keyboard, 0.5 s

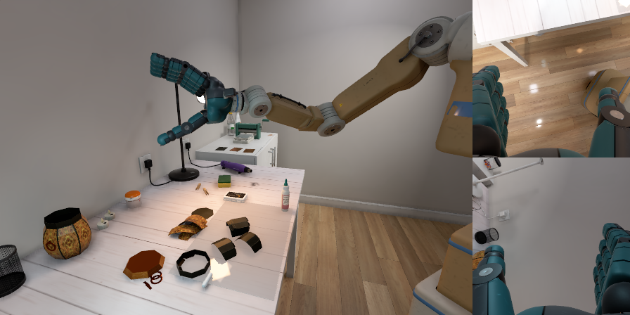R -186 37 623, -93 -4 -36, -7 -96 27, 156, tips 0 -96 181, 43 93 184, 14 93 184, -14 93 184, -43 93 184. L 212 226 -11, -36 90 25, 51 -3 86, 156, tips 0 97 180, 43 -93 183, 14 -93 183, -14 -93 183, -43 -93 183. Camera 488, -1 29 96, 100 2 0

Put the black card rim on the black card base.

R> a1 f66 s26 k16 e5 l33
